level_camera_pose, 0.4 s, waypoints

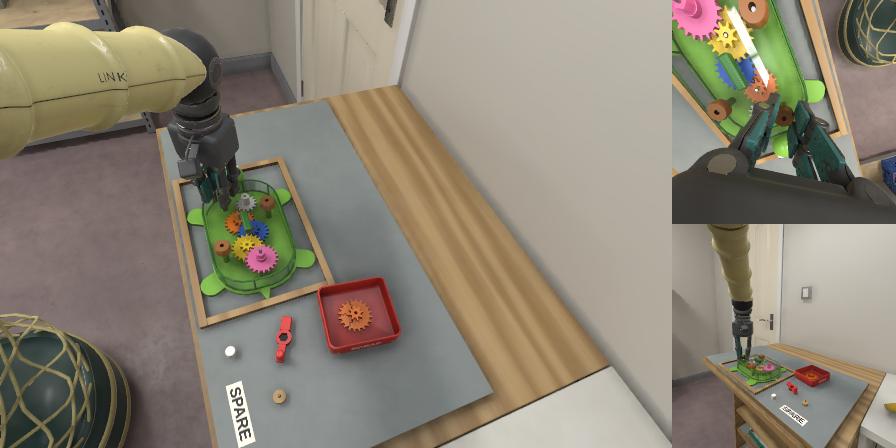R -167 514 434, 0 100 1, -94 0 35, 21. Camera 594, 5 81 58, 100 -6 0
R458628359500600501406500535021

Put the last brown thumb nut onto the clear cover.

R458629358500600501463499593000
